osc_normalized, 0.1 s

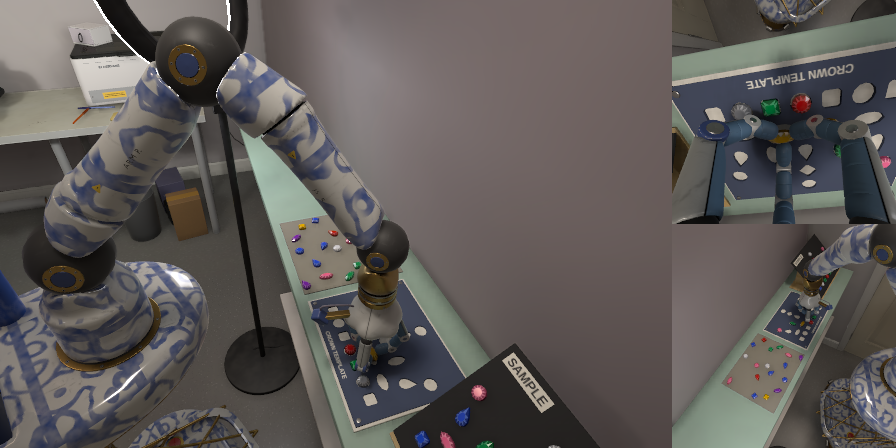R 382 -304 855, -1 0 -100, 90 44 0, 16, tips 0 -16 133, 13 8 132, -14 8 133. Base. Camera 43 -568 1467, 55 58 -60, 73 -68 1

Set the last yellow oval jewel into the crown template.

[-0.002, 0.000, -0.015, 0.000, 0.000, 0.000, 0.99, 0.000, 0.000, 0.000, 0.000, 0.000, 0.000, 0.000, 0.000, 0.000, 0.000, 0.000, 0.000]
